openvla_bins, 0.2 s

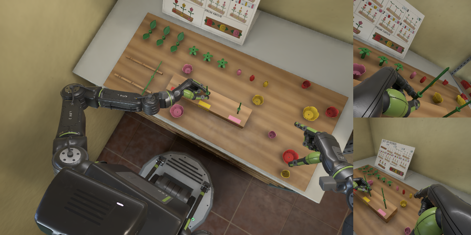R 344 77 700, -38 2 92, 20 -97 10, 72, tips 15 -12 123, 16 105 124, 6 44 74, -10 40 66, -22 39 60. L 117 -91 949, 94 30 16, -26 94 -22, 0, tips 15 -38 125, 17 -54 126, 6 -44 70, -10 -41 62, -22 -40 56. Base. Camera 1017, -14 -21 -97

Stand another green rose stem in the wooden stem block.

128 128 128 128 128 128 191 128 128 128 128 128 128 128 128 128 128 128 128 128 128 128 128 128 129 128 128 128 0 128 128 128 128 128 128 128 128 128 128 128 128 128 128 128 128 128 128
